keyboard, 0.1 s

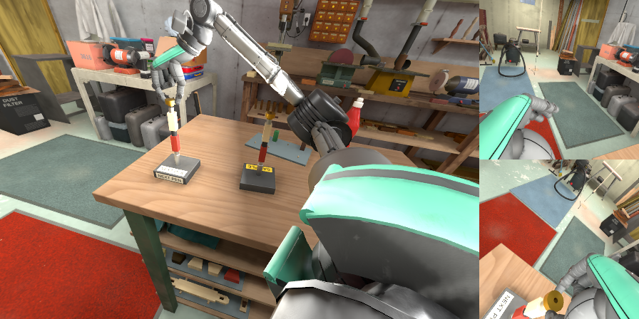R -178 154 500, 1 100 -1, -98 1 18, 13, tips 15 28 124, 15 66 125, 6 45 63, -10 42 56, -22 42 52. L -345 86 112, 11 66 75, 95 15 -27, 96, tips 15 12 123, 21 -106 124, 4 -106 125, -13 -107 122, -28 -104 102. Base. Head -52 30. Camera 1321, 5 56 83, 100 -9 0

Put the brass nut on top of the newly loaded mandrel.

R> e11 x13 middle 0 0 1
